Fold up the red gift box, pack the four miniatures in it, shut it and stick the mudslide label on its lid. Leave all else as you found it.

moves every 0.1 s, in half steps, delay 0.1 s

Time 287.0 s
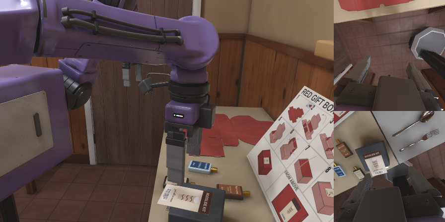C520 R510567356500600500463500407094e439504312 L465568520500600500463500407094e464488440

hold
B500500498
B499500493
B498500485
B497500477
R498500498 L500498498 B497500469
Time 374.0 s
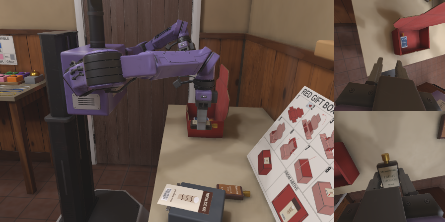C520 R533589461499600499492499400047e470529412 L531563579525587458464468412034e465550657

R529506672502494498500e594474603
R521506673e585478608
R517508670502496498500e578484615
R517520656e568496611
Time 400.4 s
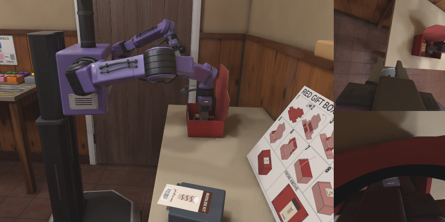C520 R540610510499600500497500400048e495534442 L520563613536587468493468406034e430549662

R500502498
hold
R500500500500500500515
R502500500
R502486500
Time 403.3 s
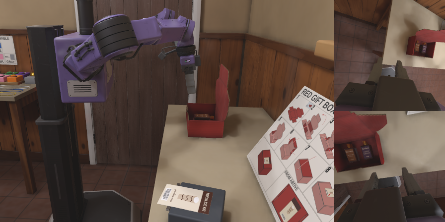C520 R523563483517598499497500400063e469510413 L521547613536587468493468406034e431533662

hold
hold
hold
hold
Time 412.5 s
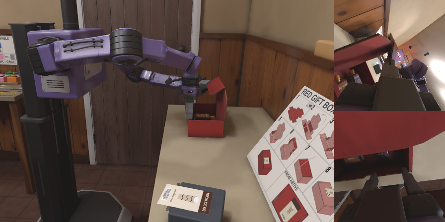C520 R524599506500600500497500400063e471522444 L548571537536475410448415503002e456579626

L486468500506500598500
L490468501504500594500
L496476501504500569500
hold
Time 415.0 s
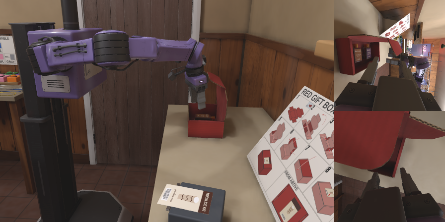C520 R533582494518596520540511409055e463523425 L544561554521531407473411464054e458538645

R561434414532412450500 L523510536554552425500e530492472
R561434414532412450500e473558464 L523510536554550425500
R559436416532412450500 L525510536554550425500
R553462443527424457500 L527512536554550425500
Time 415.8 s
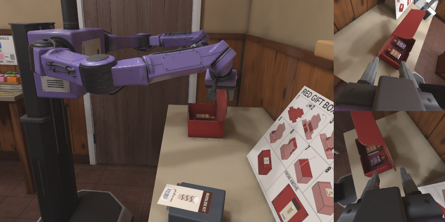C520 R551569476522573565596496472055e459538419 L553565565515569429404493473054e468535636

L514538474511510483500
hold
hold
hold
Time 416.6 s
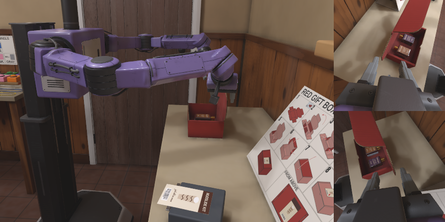C520 R552571477522572565596496472055e459538419 L555571561518572433402505479054e470536634

hold
hold
L498498500
hold
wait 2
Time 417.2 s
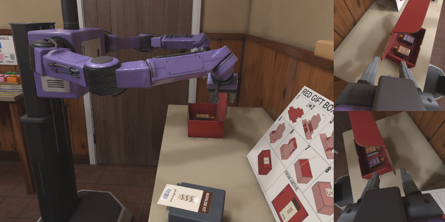C520 R552571477522572565596496472055e459538419 L555571561518572433402505479054e469536635

R504514511 L508514487502502500500
R509526522500502500500 L516528472502504502500
R511540532500504502500 L522542461
R513540532 L524544459499504504500
R511530524500504502500 L519532470
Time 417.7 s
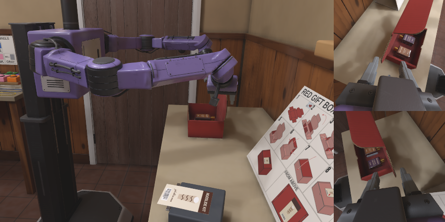C520 R553575480522573565596496471055e461540422 L557575557516573433402504481054e473537630

hold
hold
hold
hold
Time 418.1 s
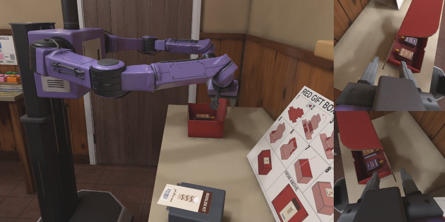C520 R554578483523573565595497470055e462540423 L559578554514573433402503482054e475538627

hold
R500500500500500500460 L500500500502500500460
R500500500500500500460 L500500500500500500460
R500500500500500500460 L498500498500500500460
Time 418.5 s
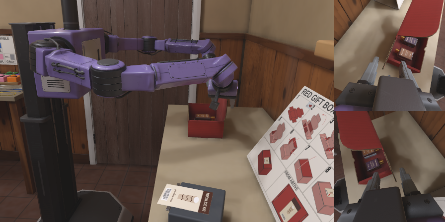C520 R554578483523573565595497470021e462540423 L559578554514573433402503482024e475538627

R500500500500500500479 L498500498500500500476
hold
L500500500
hold
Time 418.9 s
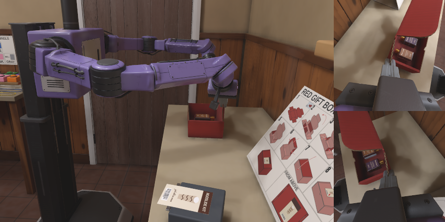C520 R554577483522573565595497470002e462540423 L559578554515573433402503482002e475538627

hold
R496504501500514500500e487506482 L496500499500486500500
R489504506500540500500 L488500496500460500500
R480504511500564500500 L481502491500436500500e458486554
R476504515502578500500e449472438 L475502488498422500500
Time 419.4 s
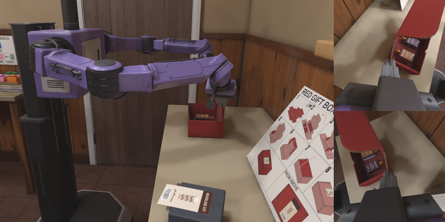C520 R553577483533572561589497455002e458540418 L557578554525573436406503466002e472537632

R473504518502582500500e458464453 L472502486498418500500
R475506521502582500500e478458474 L472502482498418502500
R476506525502582502500e497462495 L475502478498418502500
R480506527502582502500 L479502475498418502500
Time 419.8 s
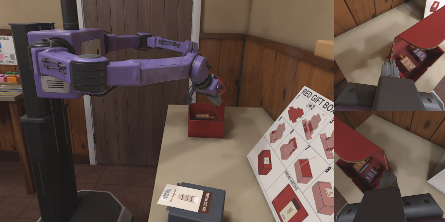C520 R549577486557571541560498420002e452534412 L553578551552572453431503428002e467532637

R486504528502582502500 L484502473498418502500
R489504531504582503500 L490500472496418501500
R493504531504582503500e555480567 L494500471496418501500
R495504534502582500500e562486584 L496500469496418501500
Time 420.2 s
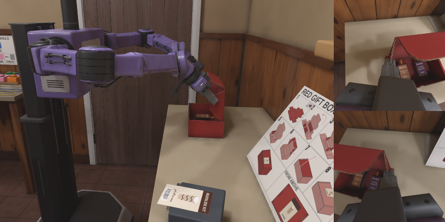C520 R547577490569571516523499403002e456530415 L550578547566571476464502407002e470529633

R498504528502568500500 L498500475498430500500
R499504520502542500500 L500500484
L501500492500478500500
hold
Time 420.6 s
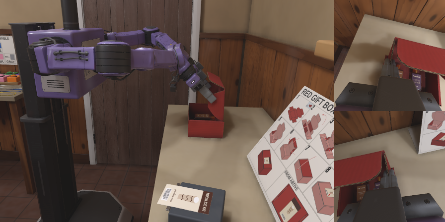C520 R547577494571570491488500401002e465528428 L550578544570571500500500400002e479525620

hold
R499504504500500502500 L502500500500500500500
hold
hold
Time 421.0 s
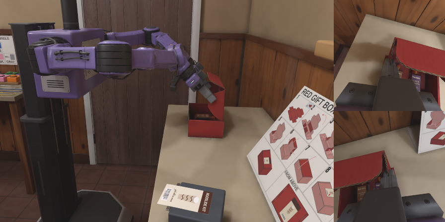C520 R547577494571570491487500401002e465528428 L550578544571571501501500400002e479525620

L500500500
R498506502500498500509 L498502500500500500509
R486516502501498494500 L486512500499500494500e497514510
R471528504502498488500 L471524502498500486500
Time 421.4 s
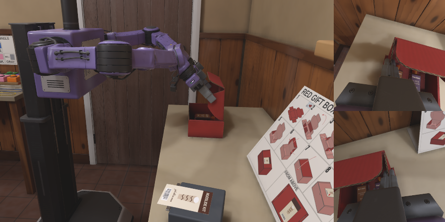C520 R547578494571570491487500401003e465528428 L550578544571571501501500400002e479525620

R461540504501500482500 L461536502497500479500
R457548504501498478500 L457544502497502477500
R461554502501496478500 L461550502497504477500
R465560501501494478500 L465554503499504478500
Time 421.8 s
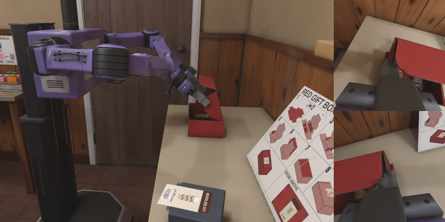C520 R541582495579561491488501401003e464530425 L544583544578562499500498400003e478529623

R472564500501494480500 L469558502499506478509
R478564501499494480500 L475558502501506478500
R486550500 L486544502
L492524501501502490500
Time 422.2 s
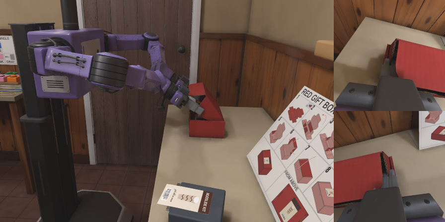C520 R536592495586550493491502400003e462537423 L539592545586551496497498400003e477536625

R496514501500498498500
L498502500500500498500
L500500498
hold
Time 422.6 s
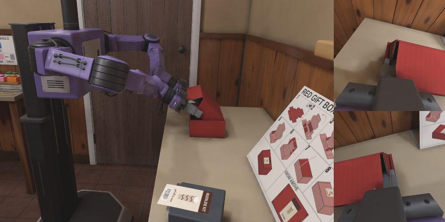C520 R535593495587549494491502400003e462538423 L538593545587549496496498400003e477537624

hold
hold
R500504500500500502540
R500504500500500502540
R500502500500500500540
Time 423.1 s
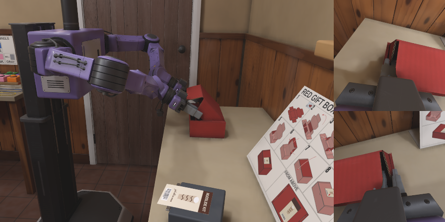C520 R535593495587549494491502400033e462538423 L538593545587549496496498400003e477537624

R500500500500500500530
hold
hold
R482494499
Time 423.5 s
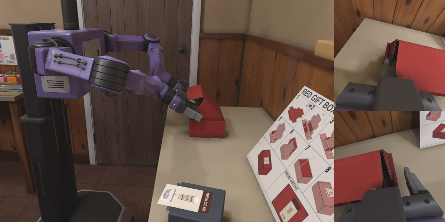C520 R535593495587549494491502400073e462538423 L538593545587549496496498400003e477536624

R449486503e488506484
R425478485
R422474454
R444466431493490509500
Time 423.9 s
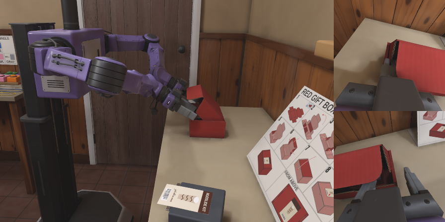C520 R526591493587549494492502400073e459538419 L538593545587549496496498400003e477536624

R468456429480472527500
R490444448467454544500
R504436472457440556500e452408467
R509430491452432564500e479414495
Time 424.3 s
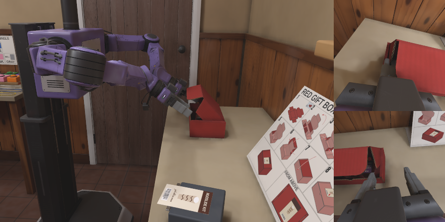C520 R522585484579561500507491401073e450531410 L538593545587549496496498400003e477536624

R512428500452428568500e503420521
R512426504451426570500e524430540
R509426505453426570500
R514436526457422568500
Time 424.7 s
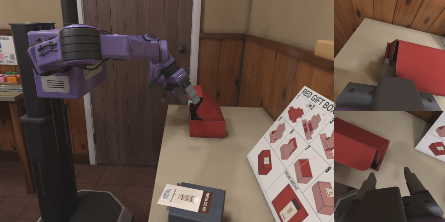C520 R524573483547588504554475420073e450516413 L538593545587549496496498400003e477536624

R522456558468418566500
R533482594480416564500e598498642
R543504622491416561500e602526671
R543520630498422556500e591546687
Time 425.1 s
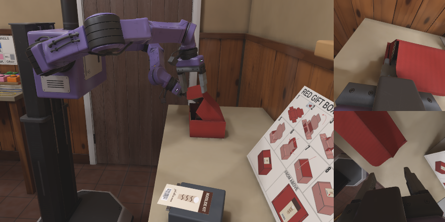C520 R529568494511599502589491455073e464513433 L538593545587549496496498400003e477536624

R537528621501430549500e570552692
R531530606500440540500e546556697
R517542577500456526500
R503554549500474512500
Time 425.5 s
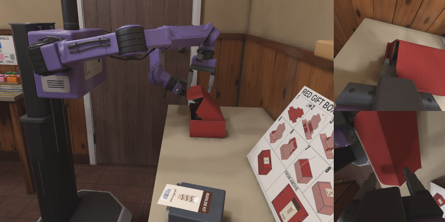C520 R534572510487599502598514486073e473519456 L538593545587549496496498400003e477536624

R495552521
hold
hold
R500508500500500498500
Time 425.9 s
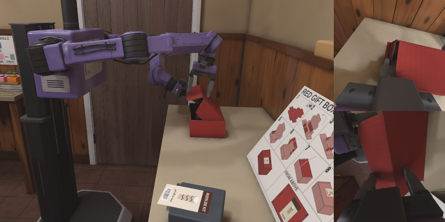C520 R534578514484599501598516494073e474524466 L538594545587550496496498400003e477536624

hold
hold
hold
L502498500500500500521
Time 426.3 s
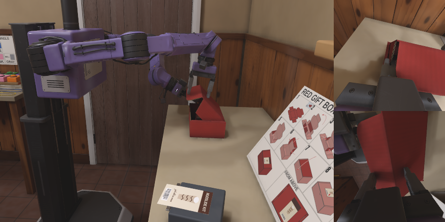C520 R534579514485599501599515494073e474524465 L538594545587550496496498400003e477536624

hold
hold
hold
L490498501
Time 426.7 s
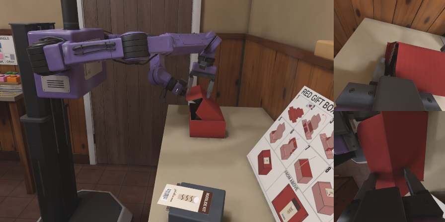C520 R534579515485599501599516494073e474524465 L538593545587550496496498400024e477536624

L457490502e492506511
L431480514e479508529
L425472545e459498557
L442468580501500508500e435480583
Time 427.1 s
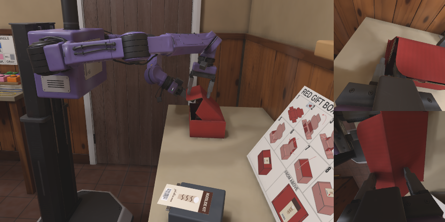C520 R534579515484599501599516494073e474524465 L530591547587550495496498400024e474537628

Re500504500 L467462600504500531500e417456595
L489454603508502558500e415442584
L499446591508502582500e433434559
L500444571505504588500
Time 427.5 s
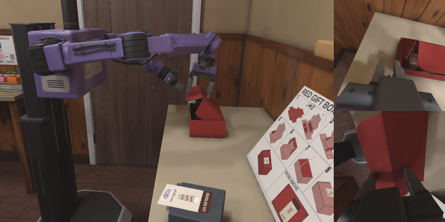C520 R534579515484599501599516494073e474524465 L527585563573569498496501400024e462529642

L498454540502504567500
L498470516498504538500
hold
hold
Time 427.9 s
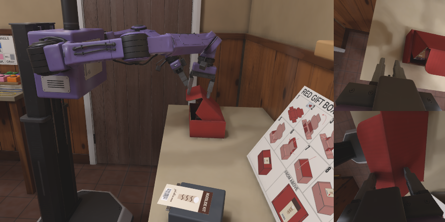C520 R534579515484599501599516494073e474524465 L527580568551586497494500400024e460524643

hold
R503514496498500475492
R507526497495502449500e491482412
R507536497495502424500e486478389
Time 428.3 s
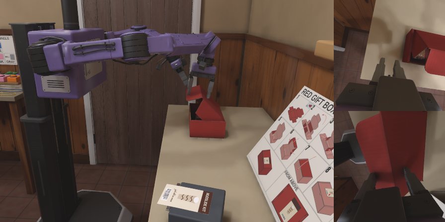C520 R534580514494600500600506494065e474523460 L527579568550587497494500400024e460524643

R505536497496500417492e481480396
R502534498496498417500e480480418
R500532502498498421492e484488443
R497528504498498435500
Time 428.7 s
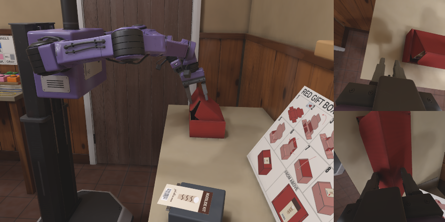C520 R535586514538592496592461494050e471520445 L527579568550587497494500400024e460524643

R493526505499498453496
R495518503500498472500
hold
hold
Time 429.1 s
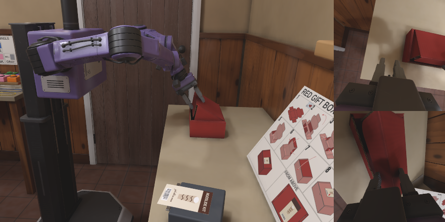C520 R534589514557582496582443494046e470520443 L527579568550587497494500400024e460524643

hold
hold
R498514500499500496500
R496526499
R494530499500500514500
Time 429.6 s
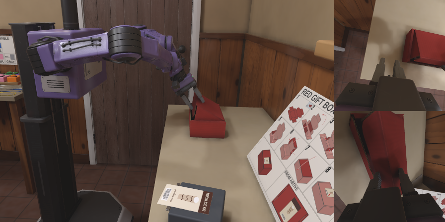C520 R534590514559581496581441495046e470520443 L527579568550587497494500400024e460524643

R492526499502500543500e506516511
R492522499502500565500e509522520
R488522500505500578500e513532532
R486528502506500580500e517542547
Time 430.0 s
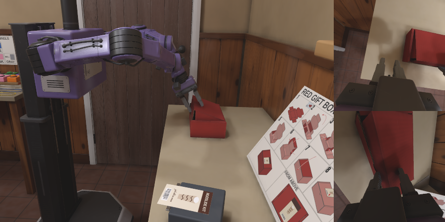C520 R533593514545589496589454494046e471521444 L527579568550587497494500400024e460524643

R485532504507500578500e517546561
R489526504506498557500e514542553
R493510505e507522533
R497472504e502492514
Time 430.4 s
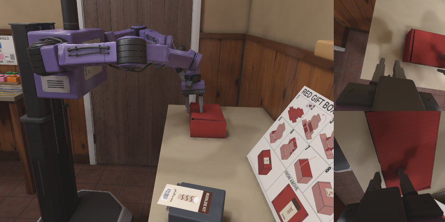C520 R531598514504600499600496494046e474529453 L527579568550587497494500400024e460524643

R498440502501500504500e498472502
R500438498
R500458498
hold
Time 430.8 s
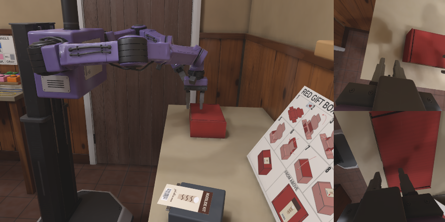C520 R531591514501600500600499494046e474525453 L527579568550587497494500400024e460524643

hold
hold
hold
R485498449498502490510
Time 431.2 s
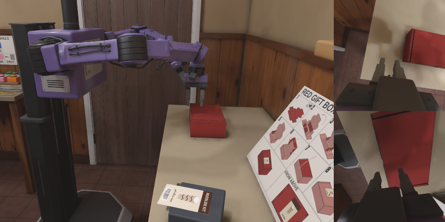C520 R531589514500600500600500494046e473525453 L527579568550587497494500400024e460524643

R473496399495504479500e467478384
R461492355494506471500e443472340
R455490340495508467500e424478333
R452490335495508467500e409488339
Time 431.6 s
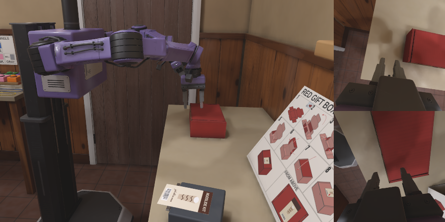C520 R527589500511599498599488492056e467521433 L527579568550587497494500400024e460524643

R453490337495508467500
R453490339495506467500
R453490337493506467500e367514371
R452490335493508467500e356530384
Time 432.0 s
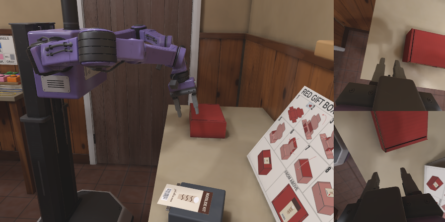C520 R520587474530595494595470488056e449521410 L527579568550587497494500400024e460524643

R452490335493508467500
R452490335493508467500
R454488335493508467500
R452488335493508467500
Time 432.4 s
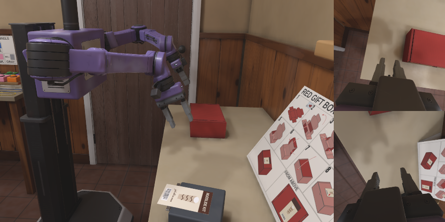C520 R513585448547588490587452486056e423528395 L527579568550587497494500400024e460524643

R452488335493508467500
R452488335493508467500
R452488335493508467500e322558514
R452488335493508465500e335552532
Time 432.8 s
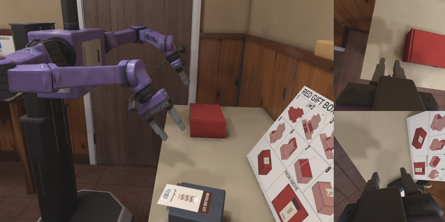C520 R505583422562577485576437484056e394538392 L527579568550587497494500400024e460524643

R452488335493508465500e352544543
R451490337493508467500e372538548
R454498344493508469500e398528546
R466520362495506477500e433518532
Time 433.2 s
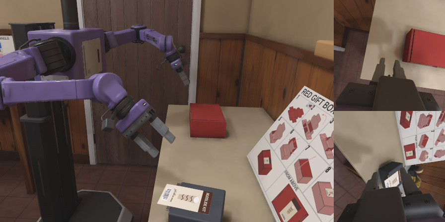C520 R499582400573566481564425484056e376543397 L527579568550587497494500400024e460524643

R476542387496504485500
R487544427
hold
hold
